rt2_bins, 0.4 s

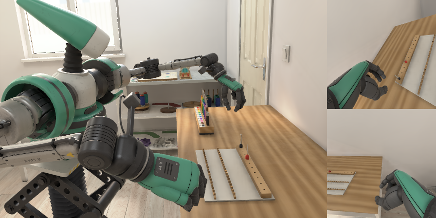R 512 -387 211, 2 60 -80, 100 -3 -1, 13, tips 15 27 124, 15 67 126, 6 44 74, -10 41 66, -21 39 60. L 593 297 180, 4 -1 -100, -93 37 -3, 18, tips 15 -31 124, 24 -64 126, 6 -63 125, -10 -40 66, -21 -39 59. Base. Camera 603 -880 522, -24 93 -28, 97 24 -5

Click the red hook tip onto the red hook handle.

0 128 128 128 128 128 128 219 128 128 128 128 128 128 128 128 128 128 128 128 128 128 128 155 61 106 128 127 103 207 128 128 128 128 128 128 128 128 128 128 128 128 128 128 128 128 128 128
